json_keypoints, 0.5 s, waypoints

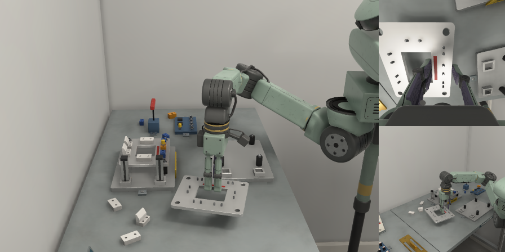R 590 157 74, 1 0 -100, -11 -99 0, 44. Base. Camera 537 1150 669, 11 -91 -40, -99 -12 -1
{"arm": {"points": [588.5, 156.8, 193.7, 593.4, 188.8, 73.7, 586.3, 124.7, 73.7]}, "base": [0.0, 0.0, 0.000]}

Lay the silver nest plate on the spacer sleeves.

{"arm": {"points": [540.7, 35.0, 210.0, 559.5, 55.8, 90.1, 524.2, 13.8, 89.9]}, "base": [-0.2, -0.1, 0.000]}
